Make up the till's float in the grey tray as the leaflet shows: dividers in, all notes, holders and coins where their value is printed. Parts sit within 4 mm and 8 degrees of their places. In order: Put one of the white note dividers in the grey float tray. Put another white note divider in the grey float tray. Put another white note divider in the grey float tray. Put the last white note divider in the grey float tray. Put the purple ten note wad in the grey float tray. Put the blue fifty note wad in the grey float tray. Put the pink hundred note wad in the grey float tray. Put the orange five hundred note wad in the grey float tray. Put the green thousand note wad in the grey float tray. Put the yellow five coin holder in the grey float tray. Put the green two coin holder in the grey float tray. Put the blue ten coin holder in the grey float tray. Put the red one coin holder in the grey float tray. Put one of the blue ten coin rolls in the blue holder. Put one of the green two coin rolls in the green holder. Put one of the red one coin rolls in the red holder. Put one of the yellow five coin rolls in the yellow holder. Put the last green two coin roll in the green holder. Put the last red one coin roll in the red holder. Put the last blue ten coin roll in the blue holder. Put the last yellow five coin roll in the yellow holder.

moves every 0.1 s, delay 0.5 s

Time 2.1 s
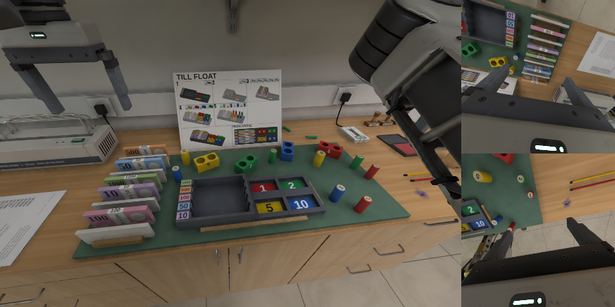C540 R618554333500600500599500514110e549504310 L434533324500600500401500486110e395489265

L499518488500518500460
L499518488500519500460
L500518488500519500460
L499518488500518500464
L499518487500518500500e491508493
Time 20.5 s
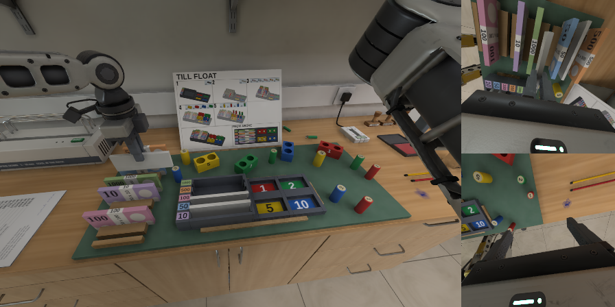C540 R618554333500600500599500514110e549504310 L440572335500600500488500599008e395509278

L551506488e533498515
L549508488e533500514
L542511489e530503512
L534513492e525505510
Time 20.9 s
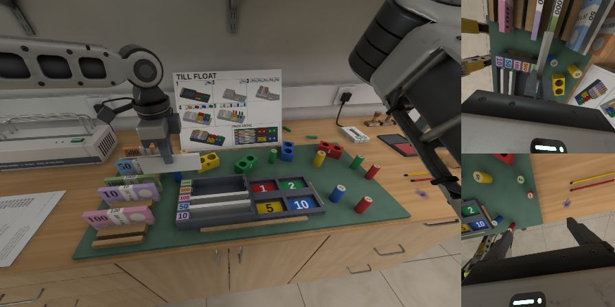C540 R618554333500600500599500514110e549504310 L462570329500600500488500599008e405505284

L520516495e516507507
L508517498
L501512500
hold
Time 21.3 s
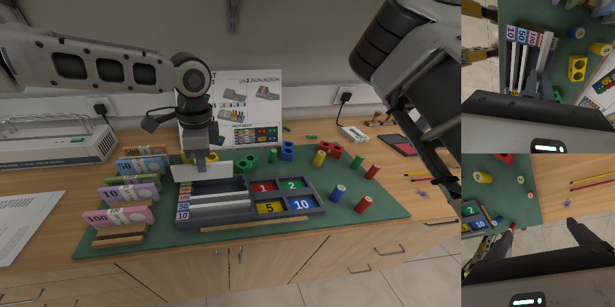C540 R618554333500600500599500514110e549504310 L483573324500600500488500599008e419503290

hold
hold
L500502500
L500505500
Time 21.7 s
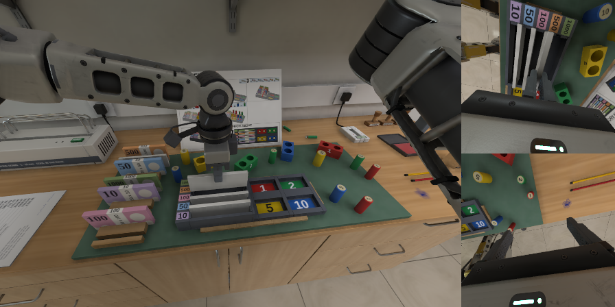C540 R618554333500600500599500514110e549504310 L491579322500600500488500599008e427506294

L500509500
L500513500
L500521500
L500526500
L500519500
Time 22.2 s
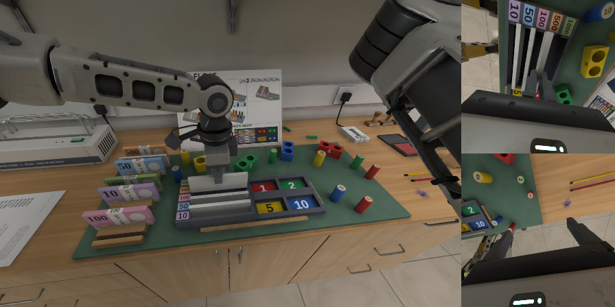C540 R618554333500600500599500514110e549504310 L491581322500600500488500599008e427507294

L500509500501500500510
L500503500501500500507
hold
hold
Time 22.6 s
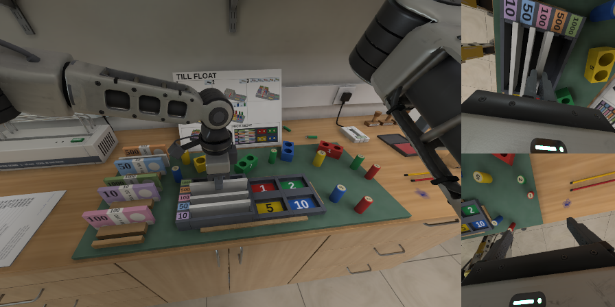C540 R618554333500600500599500514110e549504310 L491588323500600500488500599008e427510295

hold
L500498500e501495499
L499494500
L498484501
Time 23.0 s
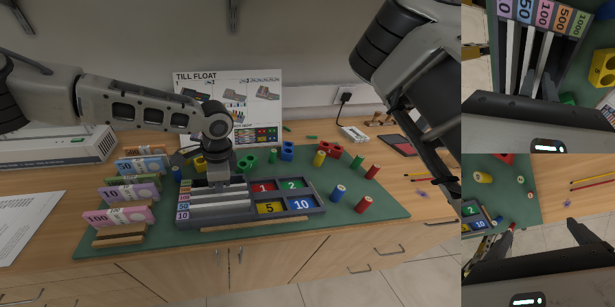C540 R618554333500600500599500514110e549504310 L491592323500600501488499599015e428513296

L493476503
L480477510
L466484517499500500505
L456489523e472498490
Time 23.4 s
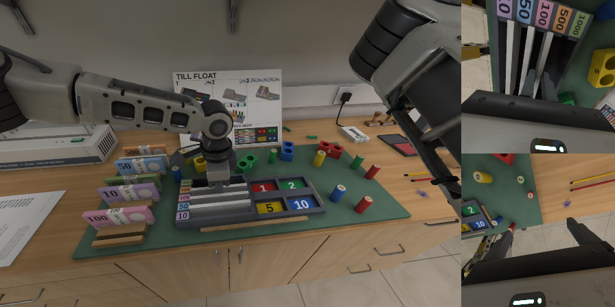C540 R618554333500600500599500514110e549504310 L491591323500600501488499599015e428512296

L452493524e472499489
L451494525e474501489
L450496525
L450498525
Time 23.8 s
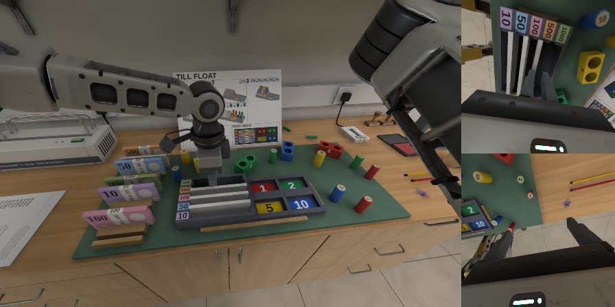C540 R618554333500600500599500514110e549504310 L485583325500600501488499599015e424508294

L450499525
L450500525
L450502525e491508497
L452505524e495508499
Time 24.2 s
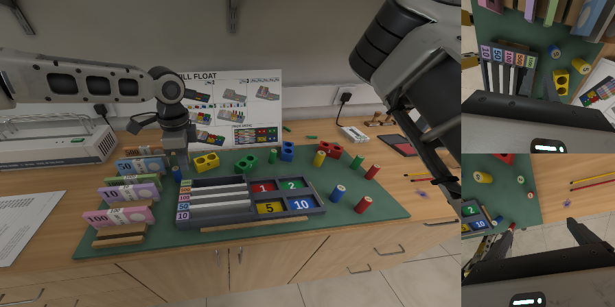C540 R618554333500600500599500514110e549504310 L464579336500600500488500599020e413509289

L456508522e498509501
L468514516
L481517510
L492513504
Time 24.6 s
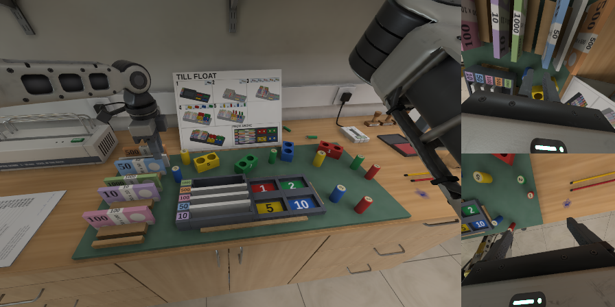C540 R618554333500600500599500514110e549504310 L443579346500600500488500599020e405512286

hold
hold
hold
L500507501
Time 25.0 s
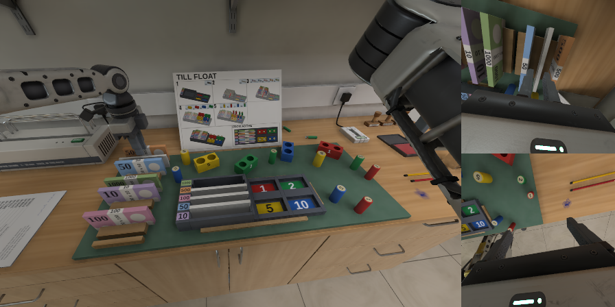C540 R618554333500600500599500514110e549504310 L426584354500600500488500599020e404517287

L500515501
L500518500
L500515500
L501509500
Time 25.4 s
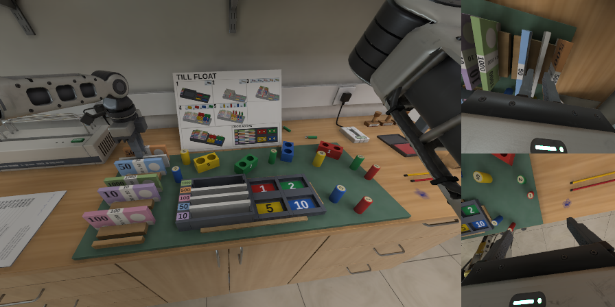C540 R618554333500600500599500514110e549504310 L425586355500600500488500599020e404519287

hold
hold
L500500499500500500480
hold
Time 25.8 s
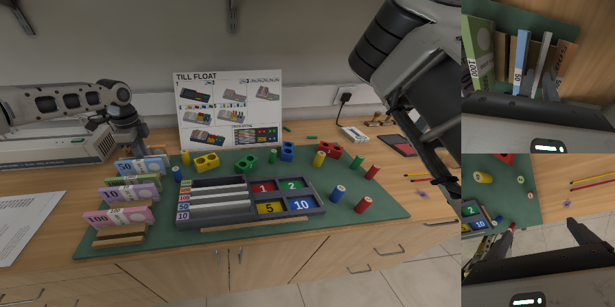C540 R618554333500600500599500514110e549504310 L425592355500600500488500599020e404522287

hold
hold
L499497500
L500482500
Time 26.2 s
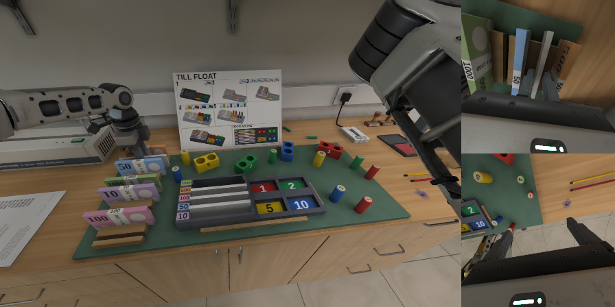C540 R618554333500600500599500514110e549504310 L425593355500600500488500599019e404523288

L501467500e500482497
L504460499e501478496
L510462496
L524471490
L538480485
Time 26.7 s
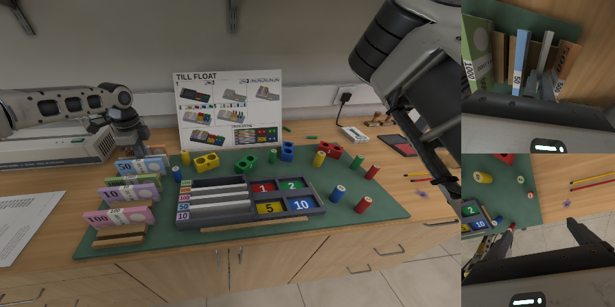C540 R618554333500600500599500514110e549504310 L425592355500600500488500599008e404523287

L547488481e508486501
L551493479e511488503
L552496479e514490505
L552497479e517492507
